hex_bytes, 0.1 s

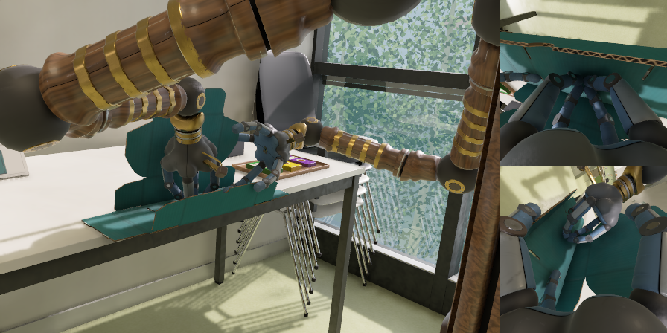R -26 286 1168, -76 22 -61, -65 -37 66, 191, tips 0 -106 179, 105 0 179, 0 105 179, -97 0 181. L -118 364 1091, 4 92 39, 2 39 -92, 8, tips 0 13 178, 15 0 179, 0 -14 179, -15 0 179. Base. Camera 1128, 2 24 97, 100 -6 0

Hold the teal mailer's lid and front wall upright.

81A82F7FC7FF8008160608008008008008008008008008007EA7FE7FE800800800800800800DBA800800800800800800800800800800800800800800800
